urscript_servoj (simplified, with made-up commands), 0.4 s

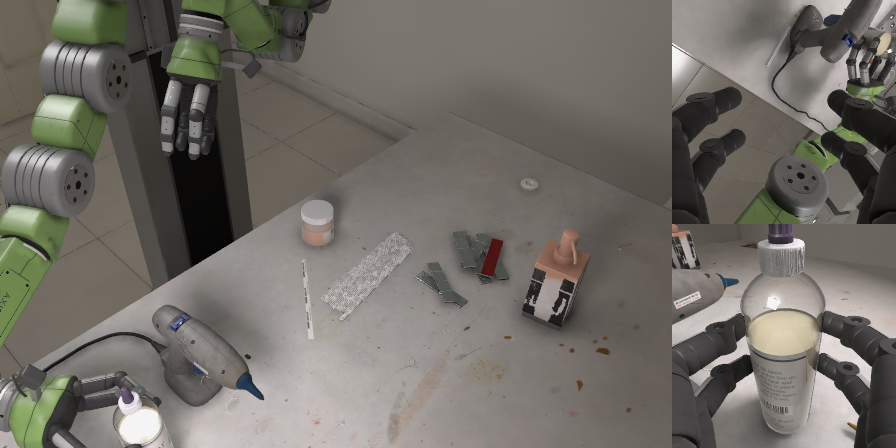R joints 60 28 18 31 117 -116 24, 535 -493 98, 78 60 -18, 61 -79 -1, 46, tips 18 -30 146, 18 32 147, -18 32 147, -18 -31 146. L joints -62 -18 86 69 53 -136 -113, 304 -227 281, 22 -45 -87, 63 -61 48, 62, tips 18 39 147, 18 -39 146, -18 -39 147, -18 39 146. Torso joints 654. Camera 989 -619 782, -53 54 -65, 71 70 0
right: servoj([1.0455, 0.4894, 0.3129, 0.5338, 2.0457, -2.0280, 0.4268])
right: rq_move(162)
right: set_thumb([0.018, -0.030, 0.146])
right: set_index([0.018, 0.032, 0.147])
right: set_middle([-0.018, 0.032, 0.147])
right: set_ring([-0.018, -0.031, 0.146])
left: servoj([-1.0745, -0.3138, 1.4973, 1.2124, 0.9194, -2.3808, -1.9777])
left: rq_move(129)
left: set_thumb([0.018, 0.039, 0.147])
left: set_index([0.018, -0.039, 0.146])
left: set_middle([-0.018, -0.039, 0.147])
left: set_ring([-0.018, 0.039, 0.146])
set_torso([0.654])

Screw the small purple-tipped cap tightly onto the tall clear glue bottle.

right: rq_move(147)
right: set_thumb([0.018, -0.036, 0.146])
right: set_index([0.018, 0.037, 0.147])
right: set_middle([-0.018, 0.037, 0.147])
right: set_ring([-0.018, -0.036, 0.146])
left: rq_move(128)
left: set_thumb([0.018, 0.040, 0.147])
left: set_index([0.018, -0.039, 0.147])
left: set_middle([-0.018, -0.040, 0.147])
